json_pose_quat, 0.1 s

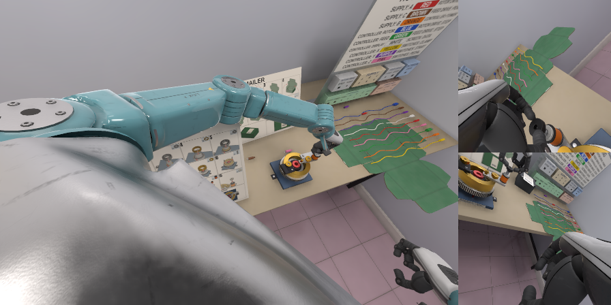R 340 -330 162, 0 0 -100, 98 20 0, 16, tips 16 25 107, 17 69 107, 6 43 74. L 576 -37 150, 1 1 -100, -81 59 0, 10, tips 17 -29 107, 18 -64 107, 7 -43 69. Base. Head 39 58. Camera 86 43 673, 41 33 -85, 63 -78 0
{"right": {"position": [0.340, -0.330, 0.162], "rotation": [0.001, 0.633, 0.774, -0.002], "gripper": 0.016, "thumb": [0.016, 0.025, 0.107], "index": [0.017, 0.069, 0.107], "middle": [0.006, 0.043, 0.074]}, "left": {"position": [0.576, -0.037, 0.150], "rotation": [0.005, -0.454, 0.891, 0.002], "gripper": 0.010, "thumb": [0.017, -0.029, 0.107], "index": [0.018, -0.064, 0.107], "middle": [0.007, -0.043, 0.069]}, "base": [0.000, 0.000, 0.000], "head": [0.681, 1.017]}

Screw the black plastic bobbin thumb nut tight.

{"right": {"position": [0.340, -0.329, 0.162], "index": [0.018, 0.069, 0.107]}, "left": {"position": [0.575, -0.036, 0.149], "rotation": [0.004, -0.615, 0.788, 0.003], "gripper": 0.012, "thumb": [0.017, -0.027, 0.107], "index": [0.018, -0.067, 0.107], "middle": [0.007, -0.043, 0.071]}}
